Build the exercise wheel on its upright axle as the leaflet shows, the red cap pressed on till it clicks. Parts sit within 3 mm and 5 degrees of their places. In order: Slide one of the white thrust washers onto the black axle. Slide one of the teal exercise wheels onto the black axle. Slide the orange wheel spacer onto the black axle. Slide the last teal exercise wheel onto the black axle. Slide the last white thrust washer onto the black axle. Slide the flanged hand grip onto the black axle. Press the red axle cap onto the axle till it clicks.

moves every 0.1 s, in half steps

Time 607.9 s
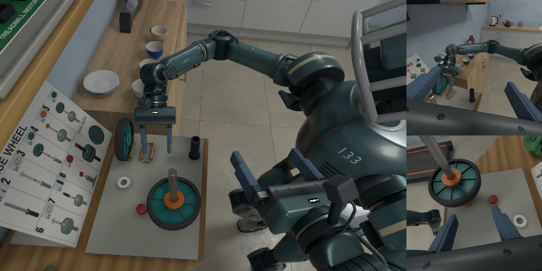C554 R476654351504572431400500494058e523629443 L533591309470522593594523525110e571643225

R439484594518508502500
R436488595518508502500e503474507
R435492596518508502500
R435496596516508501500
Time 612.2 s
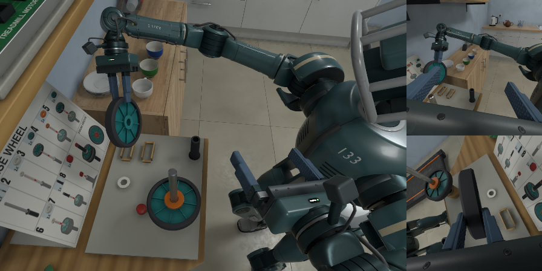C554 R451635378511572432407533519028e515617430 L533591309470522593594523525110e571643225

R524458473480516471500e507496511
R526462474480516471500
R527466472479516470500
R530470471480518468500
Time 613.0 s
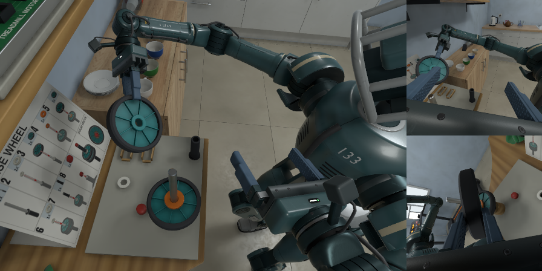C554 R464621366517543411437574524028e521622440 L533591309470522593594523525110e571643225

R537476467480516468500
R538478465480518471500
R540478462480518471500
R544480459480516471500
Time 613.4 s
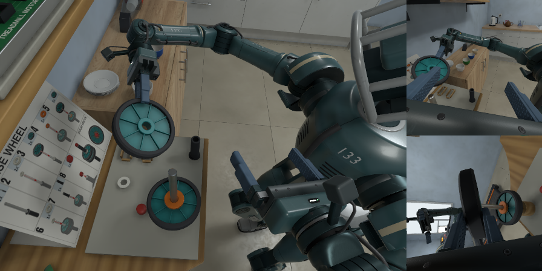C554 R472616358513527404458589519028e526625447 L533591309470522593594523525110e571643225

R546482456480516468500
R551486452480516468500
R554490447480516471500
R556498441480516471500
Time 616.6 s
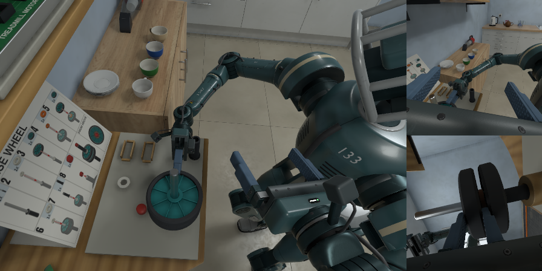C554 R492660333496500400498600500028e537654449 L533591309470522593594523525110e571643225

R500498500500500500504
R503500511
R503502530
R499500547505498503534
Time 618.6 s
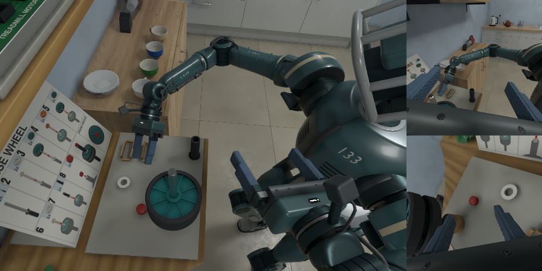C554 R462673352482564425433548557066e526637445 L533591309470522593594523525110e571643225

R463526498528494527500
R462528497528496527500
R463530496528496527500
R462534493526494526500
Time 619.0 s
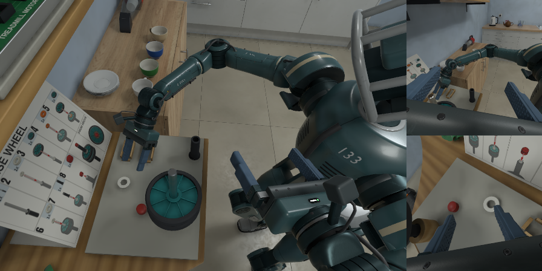C554 R454679351471573439424521561066e522635440 L533591309470522593594523525110e571643225

R463540491526494526500
R469540490523496524500
R478538491516498517500
R486528492508498510500
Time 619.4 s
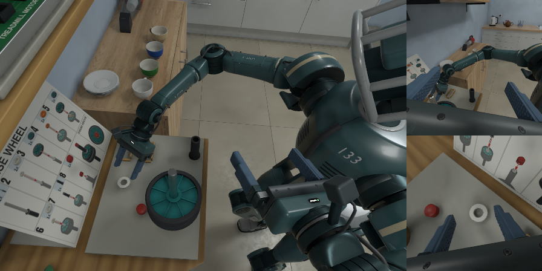C554 R448687349462577448420501561066e518636433 L533591309470522593594523525110e571643225

R495514497
R498502499502500501500
hold
R500500500
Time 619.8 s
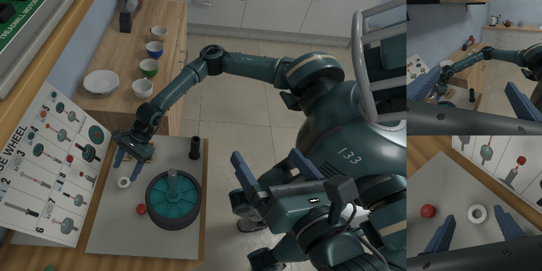C554 R447688348461577449420500560066e518637432 L533591309470522593594523525110e571643225

R498508496e496496495
R492524490502502501500
R488536485
R490544486
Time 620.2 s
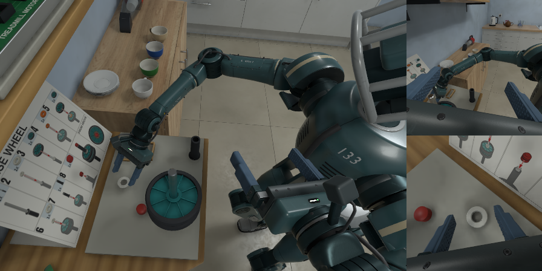C554 R446693346461577450421499561066e517638429 L533591309470522593594523525110e571643225

R491542492
R494534494
R498524496
hold
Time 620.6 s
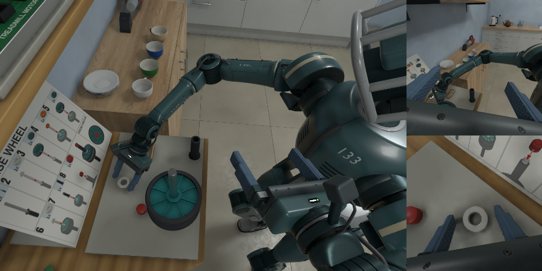C554 R445700345461577450421499561066e516641426 L533591309470522593594523525110e571643225

hold
hold
R499500502502500501460
R500500500502500501460
R500500500500500500460
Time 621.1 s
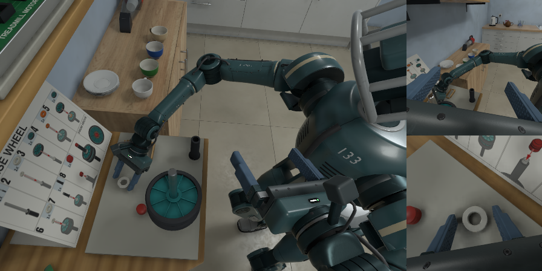C554 R444700345460577451421498561056e516641426 L533591309470522593594523525110e571643225

R500500500498500499460
R500500500500500500460
R500500500500500500490
R500500500500500500490
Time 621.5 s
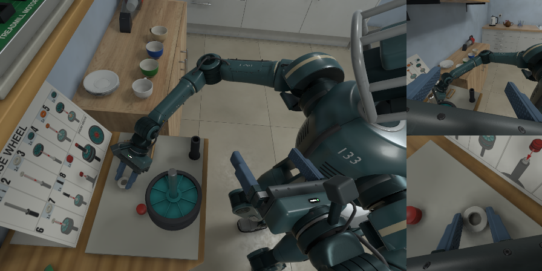C554 R444700345460577450421498561040e516641426 L533591309470522593594523525110e571643225

R500500500500500500490
hold
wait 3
R500478500
R501450498
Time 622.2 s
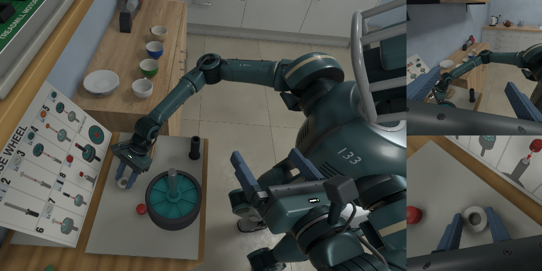C554 R445699345460577450421499561040e516641426 L533591309470522593594523525110e571643225

R504420498500496500500
R509406496500492500500
R513396494500486500500
R520394491499482497500
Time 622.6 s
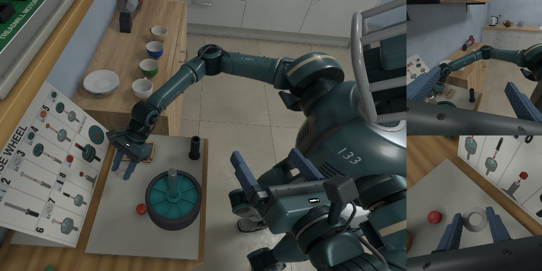C554 R447680344463577448417498556040e516633429 L533591309470522593594523525110e571643225

R524394489499478497500
R529398487500476500500
R535400486500474500500e500458504
R539400487500472500500
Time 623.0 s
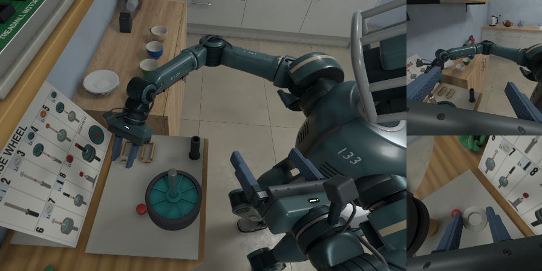C554 R453658342473577443409499542040e515625430 L533591309470522593594523525110e571643225

R544402485500470500500
R550406484498470499500
R557410484499472497500
R562414484501474498500
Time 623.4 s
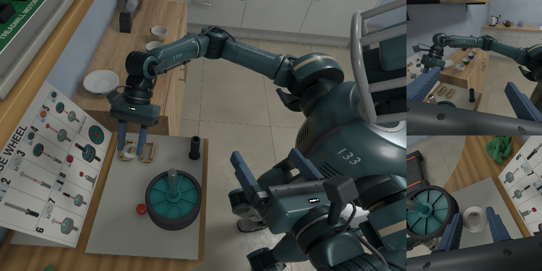C554 R464637339486577438402499521040e515618430 L533591309470522593594523525110e571643225

R570420482500474500500
R577428482500474500500
R585442477498478499500
R586456471498482499500
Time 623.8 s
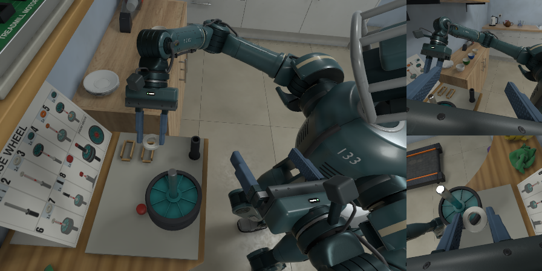C554 R480622335497577436400499503040e515612429 L533591309470522593594523525110e571643225

R571474469500486500500
R548488471500492500500
R525498483
hold
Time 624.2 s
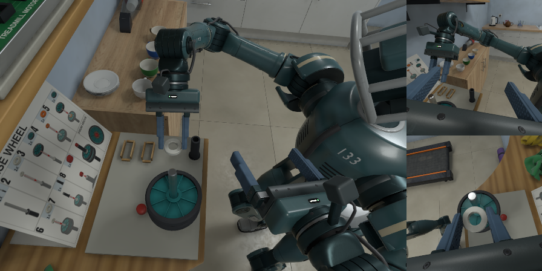C554 R491619330501577436400499497040e515610427 L533591309470522593594523525110e571643225

hold
hold
hold
hold
R499500478e495490485
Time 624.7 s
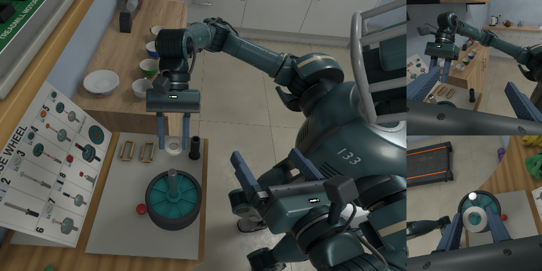C554 R491619330501577436400499497040e515610427 L533591309470522593594523525110e571643225

R500502458
R502504444
R499510448
R500514462500500500500
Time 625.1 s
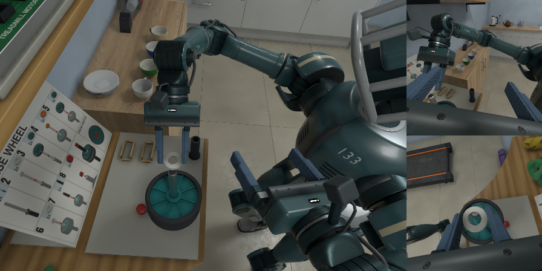C554 R491620320501577437400499497040e513608420 L533591309470522593594523525110e571643225

R501520479
R500520493
R501522498
R500526500
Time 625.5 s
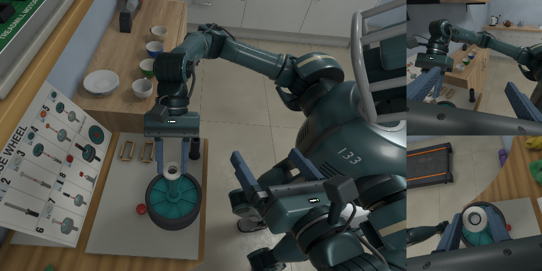C554 R492624317501577436400499497040e512610418 L533591309470522593594523525110e571643225

R500534500
R500556500
R502576501
R502590501
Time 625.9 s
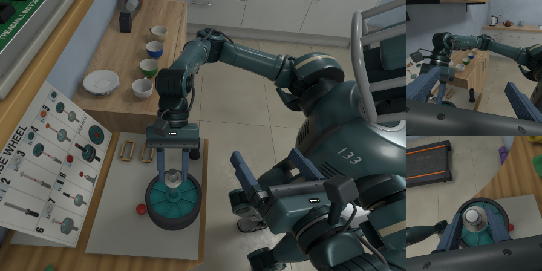C554 R492635317501577436400499497040e512616420 L533591309470522593594523525110e571643225

R502590501
R502576501
R502558501
R502538501e501508503
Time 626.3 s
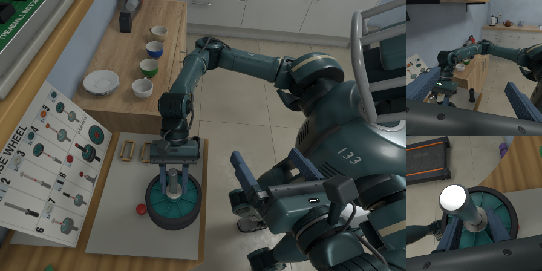C554 R492652317501577436400499497040e512624422 L533591309470522593594523525110e571643225

R500524500
R499510502
hold
hold
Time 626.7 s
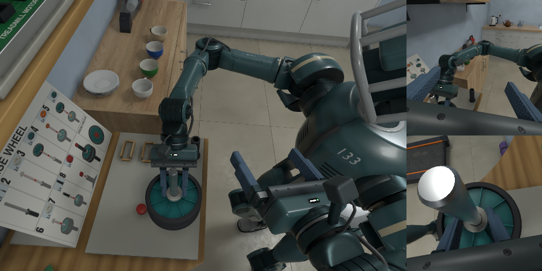C554 R492655317501577436400499497040e512624423 L533591309470522593594523525110e571643225

hold
R500500500500500500514
hold
hold
hold
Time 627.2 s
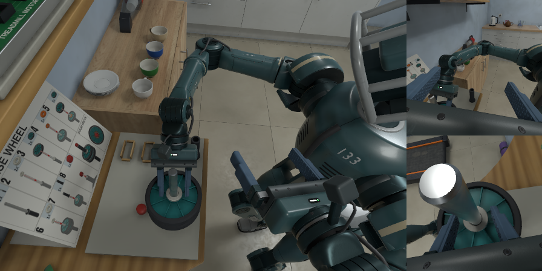C554 R492655317501577436400499497054e512624423 L533591309470522593594523525110e571643225

R501496510500500500512
R499488528
R502480553500502500500
R507478580503506499500
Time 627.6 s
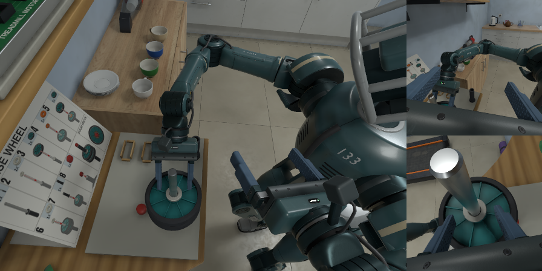C554 R492653323501577436400499497066e514623428 L533591309470522593594523525110e571643225

R513478597506512499500
R519484602508518498500
R524492602509524496500
R527498604509526496500
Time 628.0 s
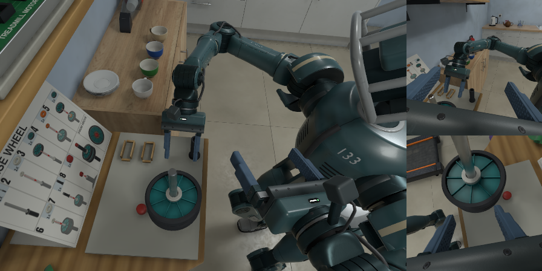C554 R495649344494580441401500510066e524621445 L533591309470522593594523525110e571643225

R529508605511528497500
R530516603511528497500
R533526598511526497500
R534538597509524496500
